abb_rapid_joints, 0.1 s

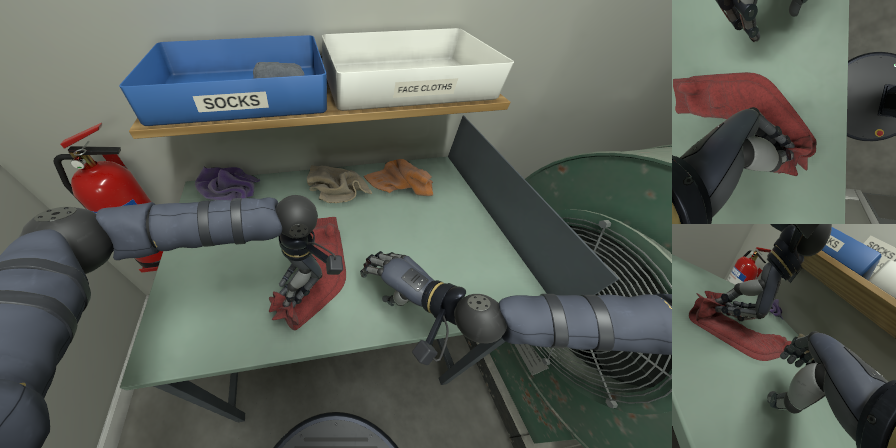R joints 63 60 -107 129 -24 -33 89, 425 -90 858, 34 31 -88, 65 60 47, 56, tips 15 11 124, 21 82 125, 4 82 125, -12 83 122, -27 85 109. L joints 73 28 -93 104 76 -88 30, 394 98 847, -46 50 -73, -50 54 68, 0, tips 15 -40 125, 22 -51 126, 3 -49 124, -13 -47 122, -28 -49 109. Torso joints 691. Base. Head 0 49. Camera 128 0 1400, 66 0 -75, 0 -100 0
T_ROB_R: MoveAbsJ [62.9,60.1,-107.3,129.2,-23.8,-33.1,89.3], vmax, fine, tool0;
T_ROB_R: g_MoveTo 56.1;
T_ROB_R: Set_thumb [15.0,11.1,124.2];
T_ROB_R: Set_index [20.8,82.2,125.4];
T_ROB_R: Set_middle [3.9,82.3,125.4];
T_ROB_R: Set_ring [-12.3,82.9,121.9];
T_ROB_R: Set_little [-27.4,85.0,109.0];
T_ROB_L: MoveAbsJ [73.1,28.1,-92.9,103.9,75.9,-88.4,29.8], vmax, fine, tool0;
T_ROB_L: g_MoveTo 0.0;
T_ROB_L: Set_thumb [15.0,-39.8,124.8];
T_ROB_L: Set_index [22.1,-51.5,126.0];
T_ROB_L: Set_middle [3.3,-48.8,124.1];
T_ROB_L: Set_ring [-12.5,-46.9,121.8];
T_ROB_L: Set_little [-27.8,-49.4,109.3];
Set_torso [691.1];
Set_base [0.0,0.0,0.0];
Set_head [0.0,48.6];

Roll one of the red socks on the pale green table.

T_ROB_R: g_MoveTo 55.7;
T_ROB_R: Set_thumb [15.1,11.6,124.2];
T_ROB_R: Set_index [20.7,82.3,125.4];
T_ROB_R: Set_middle [4.0,82.8,125.0];
T_ROB_R: Set_ring [-12.3,83.1,121.9];
T_ROB_R: Set_little [-27.4,84.7,108.7];
T_ROB_L: MoveAbsJ [73.1,22.0,-94.0,95.1,79.2,-92.5,27.4], vmax, fine, tool0;
T_ROB_L: Set_thumb [20.5,-78.8,102.7];
T_ROB_L: Set_index [18.2,-28.3,114.6];
T_ROB_L: Set_middle [4.8,-40.1,119.1];
T_ROB_L: Set_ring [-12.5,-47.6,121.8];
T_ROB_L: Set_little [-27.8,-50.1,109.3];
Set_head [0.1,48.5];
